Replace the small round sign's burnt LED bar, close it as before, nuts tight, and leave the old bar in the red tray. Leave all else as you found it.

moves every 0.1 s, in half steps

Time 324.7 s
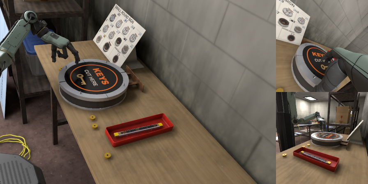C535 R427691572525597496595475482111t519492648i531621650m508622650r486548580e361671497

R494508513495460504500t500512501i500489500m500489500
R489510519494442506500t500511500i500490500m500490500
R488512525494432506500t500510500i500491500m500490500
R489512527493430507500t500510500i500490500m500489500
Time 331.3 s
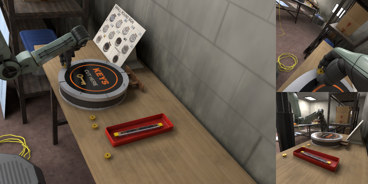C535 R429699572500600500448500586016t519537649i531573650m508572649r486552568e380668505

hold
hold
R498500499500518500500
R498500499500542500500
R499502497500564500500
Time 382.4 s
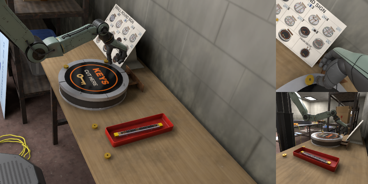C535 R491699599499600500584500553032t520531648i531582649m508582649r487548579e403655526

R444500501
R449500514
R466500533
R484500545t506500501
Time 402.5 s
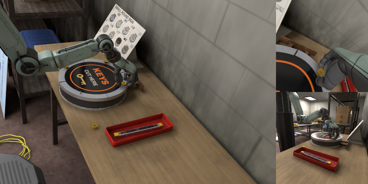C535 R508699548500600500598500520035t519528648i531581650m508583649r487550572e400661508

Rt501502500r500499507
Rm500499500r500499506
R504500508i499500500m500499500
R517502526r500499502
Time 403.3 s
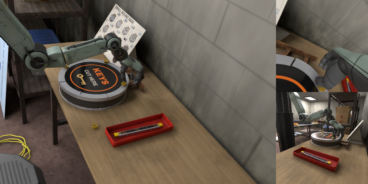C535 R516700555500600499598500519036t522527649i530582650m508582650r487548580e409656512

R534500460t497505500
R521500440
R500500442t496499500
R470500473t500498500
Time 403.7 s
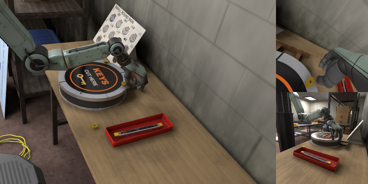C535 R520700544500600500598500520031t519532649i530582650m508582650r487548580e411656508

R451500505500500500500
R450502524
R465500534
R487500544t505498500
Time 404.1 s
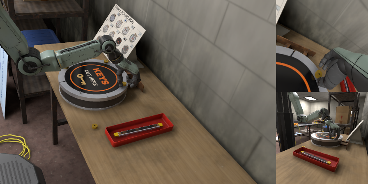C535 R510700548500600500598500520036t514527649i530582650m508582650r487548580e403660508

R509500547t508501500
R533500537t508505500
R546500514t505508499
R545498487t501507499
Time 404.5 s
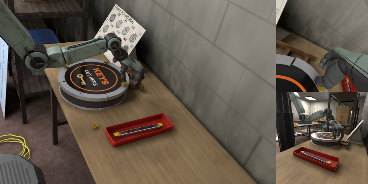C535 R517700554499600500598501520038t524525649i530582650m508582650r487548580e409656512

R533500462t499506499
R523500441t497505499
R502500443t495501500
R471500475t497498500
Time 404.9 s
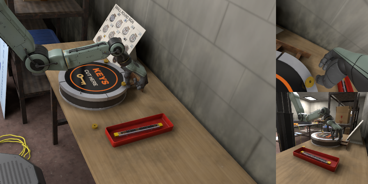C535 R520700544500600500598500520030t521534648i530582650m508582650r487548580e411656508

R449500507t498497501
R450500524
R465500534t501497501
R486502546
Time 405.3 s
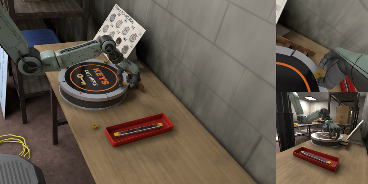C535 R510700548500600500598500520036t514527649i530582650m508582650r487548580e403660508

R509500547t507501500
R533498537t507505499
R546500514t505508499
R546500485t501507499
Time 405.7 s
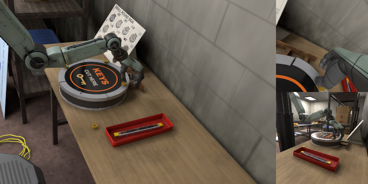C535 R516700554500600500598500520035t522528649i530582650m508582650r487548580e408657512

R536500461
R526500440t495509498
R503500442t493503499
R472500474t496499500
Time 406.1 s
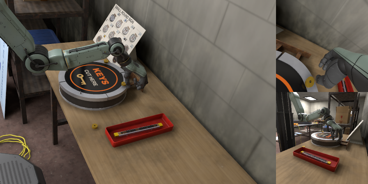C535 R520700543500600500598500519029t521534648i530582650m508582650r487548580e411656508

R447498508t498497501
R436500524
R446498526t502497501
R471500519
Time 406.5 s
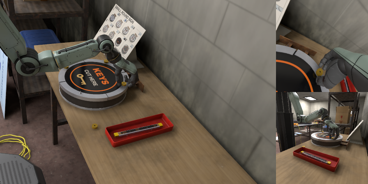C535 R508699547500600500598500520033t518531649i530582650m508582650r487548580e401661507

hold
hold
hold
R514498519
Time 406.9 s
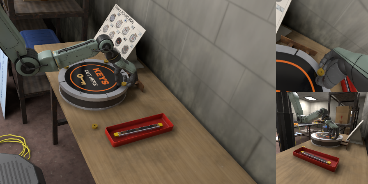C535 R508699548500600500598500520033t520530649i530582650m508582650r487548580e400661508

R529498536
R541500532
R548500518t499503499
R546498492
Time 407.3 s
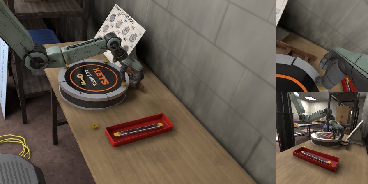C535 R515699554499600500598501520036t522527649i530582650m508582650r487548580e408657512

R538498468t497505499
R524500446503500499500
R508500438t497500500
R479500464t500499500
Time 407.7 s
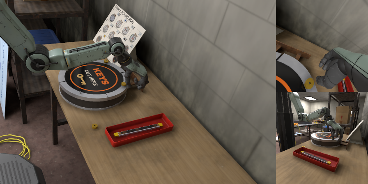C535 R520699543500600501598500519032t519532648i530582650m508582650r487548580e411656508

R453500498
R448502520
R460500531
R479500542t503498501
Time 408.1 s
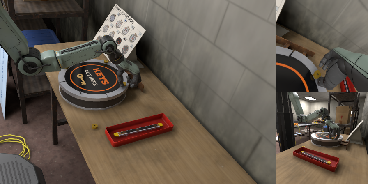C535 R511699547500600501598500520035t514528648i530582650m508582650r487548580e403660508

R501500549t507500501
R525500541t508504500
R545498523t507509499
R548498496t503510499
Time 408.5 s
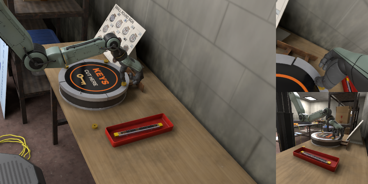C535 R516699554500600500598500520034t523529649i530582650m508582650r487548580e408657512

R541498467t500507499
R524500446t497501500
R507498442t497498500
R479500467t497497500
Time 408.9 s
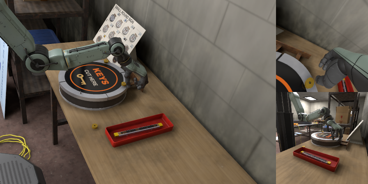C535 R520699543500600501598500519032t520531649i530582650m508582650r487548580e411656508

R455498499
R449500521
R460500531
R479500542
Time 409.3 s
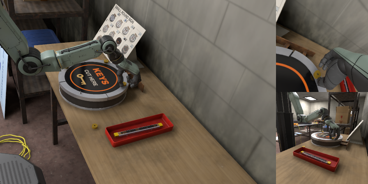C535 R511699547500600501598500520035t514528648i530582650m508582650r487548580e403660508

R502502547t506501501
R528500541t508505500
R544500525t507509499
R548498496t503511499
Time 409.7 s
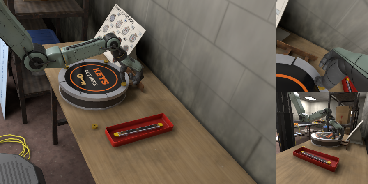C535 R516699554500600500598500520034t523530649i530582650m508582650r487548580e408657512

R541498467t499507499
R524498446t497500500
R507498442t497497500
R479500467
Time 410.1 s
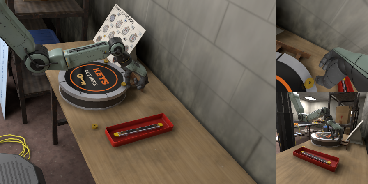C535 R520699543500600501598500519032t520531648i530582650m508582650r487548580e411656508

R455500499
R449502521
R459500533
R479500542
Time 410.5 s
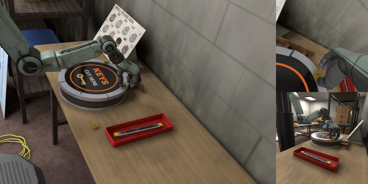C535 R512699546500600501598500520034t515529648i530582650m508582650r487548580e403660508

R502500547
R527500542t507505500
R544498525t506509500
R548498496t502510499
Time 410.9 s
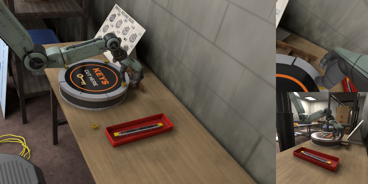C535 R516699554500600500598500520034t522530649i530582650m508582650r487548580e408657512

R541498467t500507499
R524498446t498501499
R507498442t497498500
R479500467
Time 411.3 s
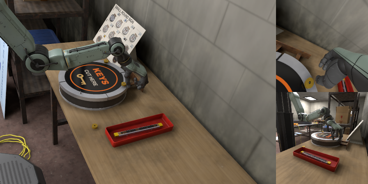C535 R521699544500600501598500520031t521532648i530582650m508582650r487548580e411656508

R454500500
R439502522t500499500
R441500527t500499500
R461500522
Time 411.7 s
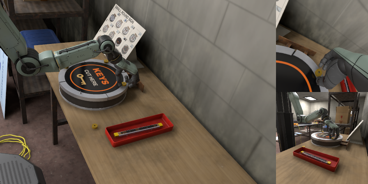C535 R508699547500600501598500520033t519530648i530582650m508582650r487548580e401661507

Rt503500500
Rt501500500
hold
R502500504
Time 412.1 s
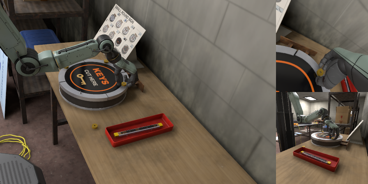C535 R508699548500600501598500519033t520530648i530582650m508582650r487548580e401661507

R511500519
R524500536497500501500
R538500533t500501500
R547498520
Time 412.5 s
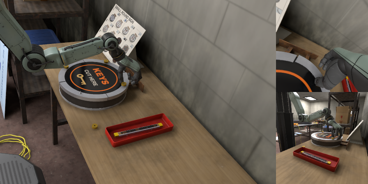C535 R514699554499600499598501519037t521526649i530582650m508582650r487548580e406658511

R546498492
R538500468t497505499
R524500446
R508500438
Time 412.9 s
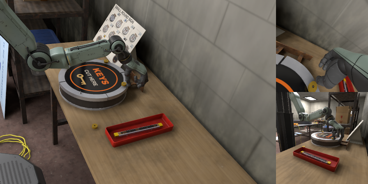C535 R521699546499600500598501519031t519532648i530582650m508582650r487548580e412655510

R479500464t500499500
R453500498
R448500520
R460500531
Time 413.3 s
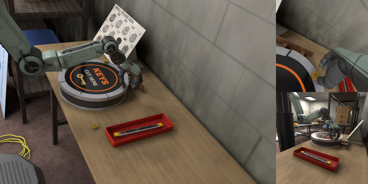C535 R513699545500600500598500519031t516532648i530582650m508582650r487548580e405659508

R479500542t504498501
R502500547t507500501
R526500539t508504500
R545500523t506507499
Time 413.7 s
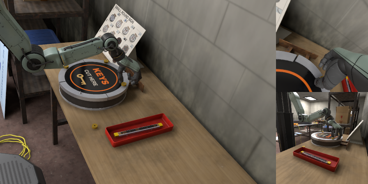C535 R513699554499600499598501520039t522524649i530582650m508582650r487548580e406658511

R548498496t502509499
R540498469t499507499
R524498446t497502500
R509498441t497499500
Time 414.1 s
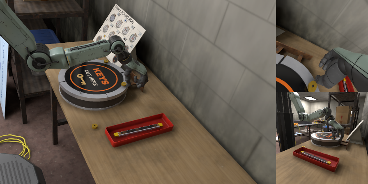C535 R521699546499600500598501519031t521532648i530582650m508582650r487548580e412655510

R479500467t498498500
R455500499t499498500
R449502521
R460500531
